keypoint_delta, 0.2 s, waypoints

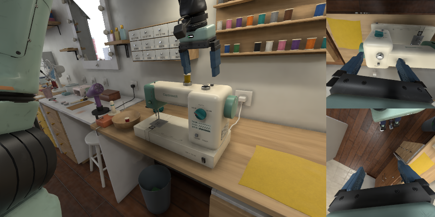R 110 -71 -151, 0 100 0, -14 0 99, 94. L 112 81 480, 15 98 14, -68 0 73, 94. Camera 422, -3 39 92, 100 9 0

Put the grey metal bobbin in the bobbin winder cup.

R500500500 L470483472500500500500500500
